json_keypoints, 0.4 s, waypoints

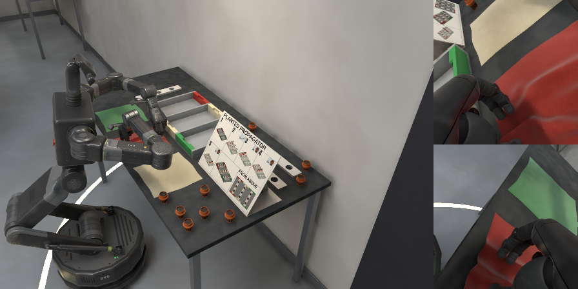R 256 57 32, 0 -2 -100, -22 98 -2, 33, tips 15 23 125, 24 70 125, 6 71 126, -10 40 66, -21 39 59. L 431 90 33, 0 1 -100, -20 98 1, 32, tips 15 -23 124, 23 -70 125, 6 -70 125, -10 -40 66, -22 -39 60. Base. Camera 140 -1580 1157, 29 76 -59, 93 -36 1
{"right": {"points": [255.9, 59.2, 152.0, 262.0, 31.6, 32.4, 250.5, 83.0, 31.6], "thumb": [15.0, 22.8, 124.5], "index": [23.7, 70.4, 125.0], "middle": [6.2, 70.7, 125.7], "ring": [-10.4, 40.3, 66.0], "little": [-21.0, 38.7, 59.2]}, "left": {"points": [431.3, 88.6, 153.2, 425.4, 115.4, 33.5, 436.1, 64.0, 33.0], "thumb": [14.8, -22.9, 124.3], "index": [23.5, -70.2, 125.2], "middle": [6.4, -70.4, 125.1], "ring": [-10.0, -40.2, 66.0], "little": [-21.6, -39.0, 59.5]}, "base": [0.0, 0.0, 0.000]}

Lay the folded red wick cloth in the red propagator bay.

{"right": {"points": [257.3, 54.9, 135.2, 262.6, 29.3, 15.1, 251.8, 80.9, 15.2], "thumb": [14.6, 22.8, 123.8], "index": [23.6, 70.6, 125.1], "middle": [6.1, 70.6, 125.7], "ring": [-10.6, 40.4, 66.2], "little": [-20.6, 38.7, 59.4]}, "left": {"points": [430.1, 91.0, 134.5, 424.9, 116.9, 14.6, 436.0, 66.2, 14.4], "thumb": [15.2, -23.1, 123.8], "index": [23.6, -69.9, 125.2], "middle": [6.4, -70.6, 125.4], "ring": [-10.0, -40.5, 66.0], "little": [-21.2, -39.1, 59.9]}}
